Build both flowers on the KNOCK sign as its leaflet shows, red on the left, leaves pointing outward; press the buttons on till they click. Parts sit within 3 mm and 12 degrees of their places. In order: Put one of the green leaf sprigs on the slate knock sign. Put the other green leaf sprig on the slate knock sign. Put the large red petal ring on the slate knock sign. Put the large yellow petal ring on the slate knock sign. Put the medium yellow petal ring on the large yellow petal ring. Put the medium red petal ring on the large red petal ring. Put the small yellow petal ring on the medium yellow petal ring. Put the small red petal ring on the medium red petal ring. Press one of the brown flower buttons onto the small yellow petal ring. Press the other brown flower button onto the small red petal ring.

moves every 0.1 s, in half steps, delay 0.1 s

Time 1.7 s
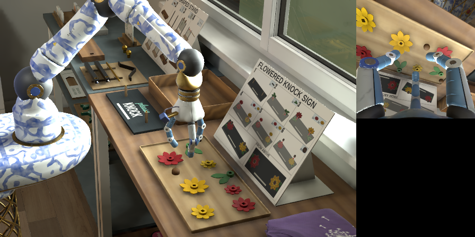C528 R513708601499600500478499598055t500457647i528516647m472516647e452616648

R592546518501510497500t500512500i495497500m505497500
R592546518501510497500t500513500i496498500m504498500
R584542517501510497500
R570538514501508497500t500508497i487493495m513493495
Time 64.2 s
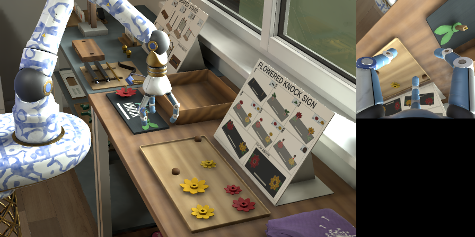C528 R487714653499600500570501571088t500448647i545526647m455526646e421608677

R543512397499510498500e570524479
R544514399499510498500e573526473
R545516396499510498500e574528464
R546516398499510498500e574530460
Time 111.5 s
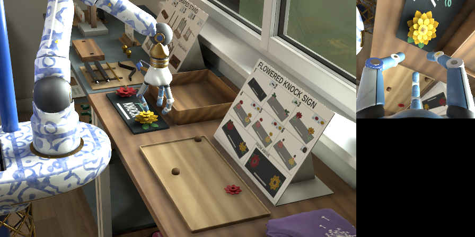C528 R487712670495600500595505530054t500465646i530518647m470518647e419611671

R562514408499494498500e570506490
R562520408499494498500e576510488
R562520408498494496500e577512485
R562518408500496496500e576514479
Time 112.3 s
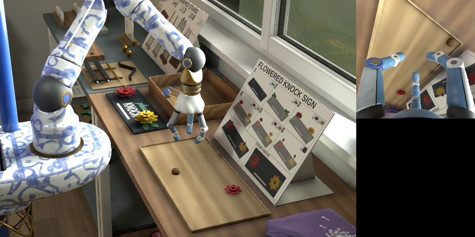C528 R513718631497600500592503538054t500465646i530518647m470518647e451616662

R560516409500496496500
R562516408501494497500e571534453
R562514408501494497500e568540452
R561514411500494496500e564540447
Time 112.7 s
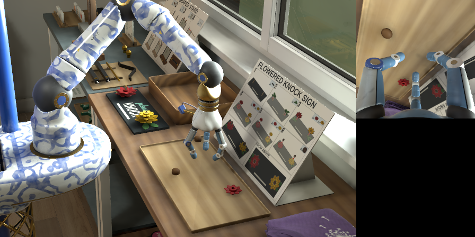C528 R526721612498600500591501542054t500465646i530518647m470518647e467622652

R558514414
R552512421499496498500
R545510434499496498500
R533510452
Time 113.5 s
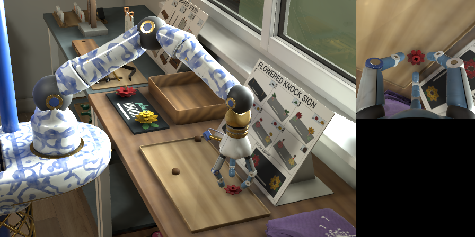C528 R543726586499600500588501547054t500465646i530518647m470518647e485635634

hold
R500508500
R500518500
R500522500
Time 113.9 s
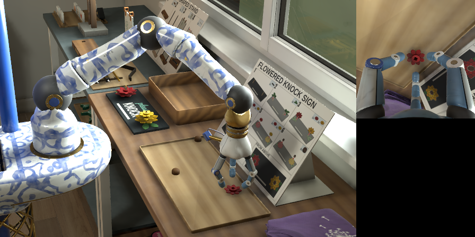C528 R544727586500600500588500547054t500465646i530518647m470518647e485635634

R500520500
R500514500
R501510502e503508507
hold
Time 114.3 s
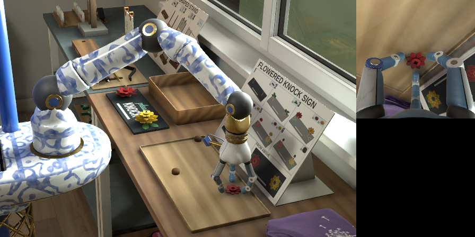C528 R544731586500600500588500547054t500465646i530518647m470518647e486637633

hold
hold
Rt500502500i498499500m502498500
Rt500508500i493496500m507496500
Rt500511500i490494500m510494500
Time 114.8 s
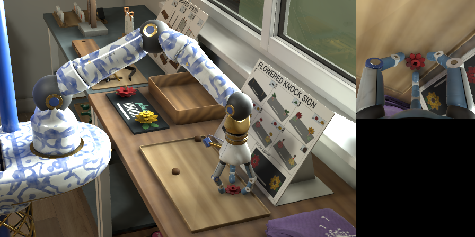C528 R544731586500600500588500547054t500465646i530517647m470518647e486638634

Ri493496500m507496500
Rt500503499i495497498m505497498
Rt500503498i494497497m506496497
hold
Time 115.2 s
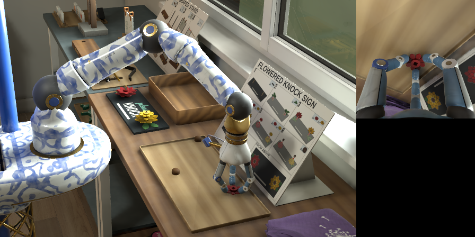C528 R544731586500600500588500547035t500475646i522513646m478513647e486638634

Rt500504499i494497498m506497498
Rt500503500
Ri495498499
hold
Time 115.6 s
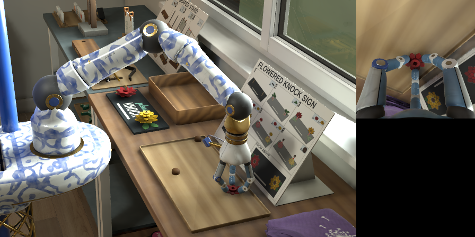C528 R544731586500600500588500547033t500476645i521511646m478512646e486638634

R500498500
R498484501
R495470504500498500500
R486468522500494500500
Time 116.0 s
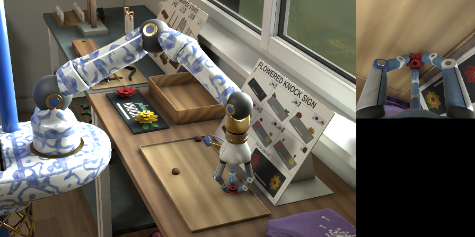C528 R544730586500600500588500547032t500477646i521511646m478512646e486637634

R475478542500488500500
R465482562500484500500
R456482577498480501500e452458555
R449480587498478501500e443458559
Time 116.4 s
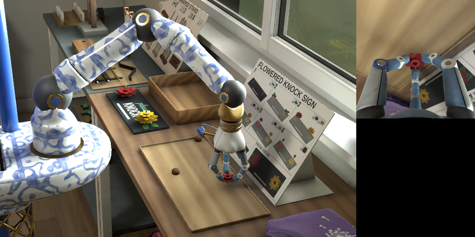C528 R539725594501600500585499553032t500477646i521511646m478512646e480630640

R446480593501478502500e435456551
R444480594501478502500e432456544
R446480593501476502500e430458539
R444480594501476502500e429460532
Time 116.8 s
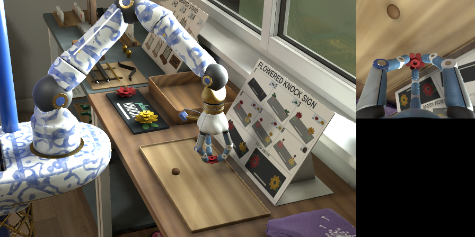C528 R527721613501600500575499566032t500477646i521511646m478512646e466620651

R444480594501476502500e428464526
R446480593499476503500e428468521
R446482595499476503500e430472516
R445484595501476502500e433474513
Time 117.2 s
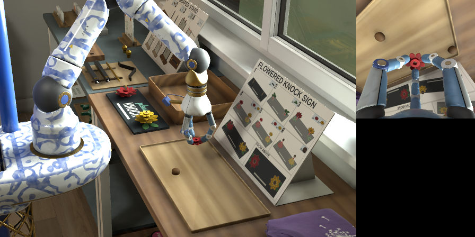C528 R516717633501600500562500578032t500477646i521511646m478512646e450612657

R444486594501476502500e436478509
R444488594501478502500e440482508
R444490594501478502500e444486503
R445492595501476502500e449488503
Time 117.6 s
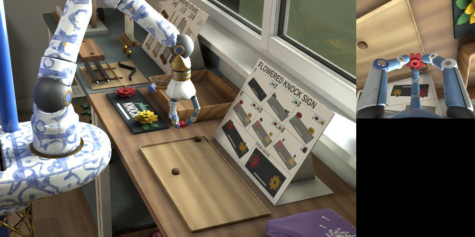C528 R504714653500600499547500588032t500477646i521511646m478512646e436607659

R444492594501476502500e453492504
R444490594501476502500e456494505
R444488594501476502500e460496503
R444486594503476501500e463498506
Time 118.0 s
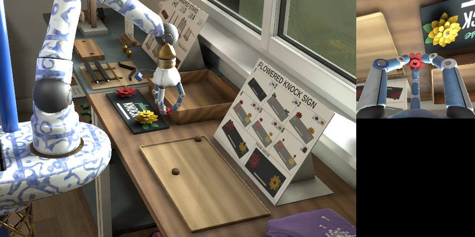C528 R492712673500600499531501595032t500477646i521511646m478512646e425605660

R444486594503476501500
R444488594500476500500
R446490593500476500500
R444494594501476502500
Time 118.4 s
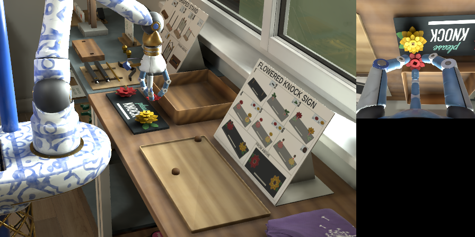C528 R480709693500600499514501599032t500477646i521511646m478512646e417605662

R444500594503476501500e476518529
R444508594503476501500
R444514594503478501500
R447518590501478502500
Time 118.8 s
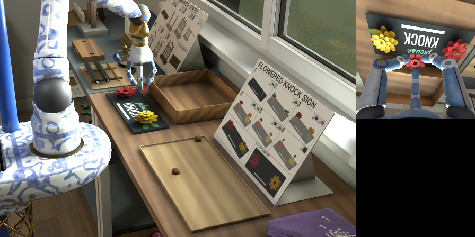C528 R468709713500600499496501600032t500477646i521511646m478512646e412609668

R448522588501478502500
R454524578502480499500e485534540
R461524564502484499500e485532535
R473520547503488501500e492524526
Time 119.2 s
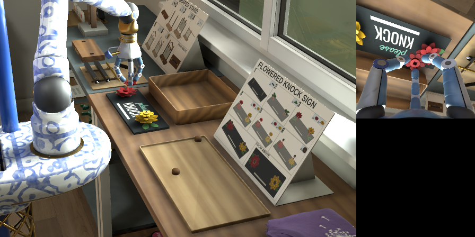C528 R457714731500600499481501598032t500477646i521511646m478512646e409616677

R484516532503492501500
R491510515
hold
hold
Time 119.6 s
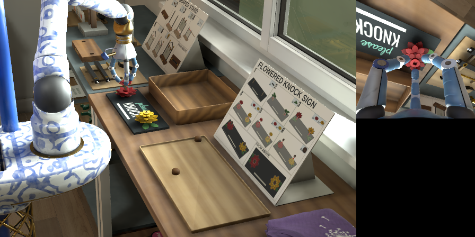C528 R453717739500600499474500597032t500477646i521511646m478512646e408620681

hold
R503504501495498504500
R505508502490496507500
R505512502
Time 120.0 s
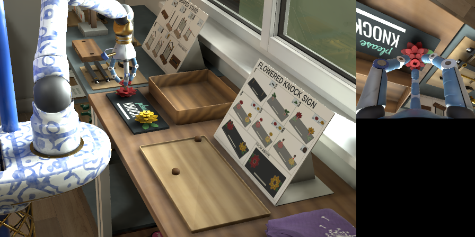C528 R453717739499600499474501597032t500477646i521511646m478512646e408620682

R502514499496500502500
R499514498
R500516500
R500514500
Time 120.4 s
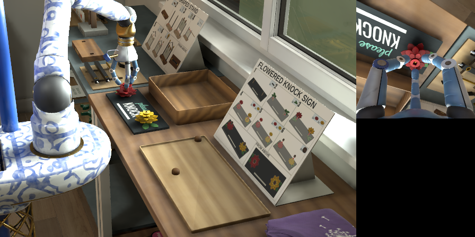C528 R453720739497600495473504596032t500477646i521511646m478512646e410623684

R500512500
hold
hold
hold
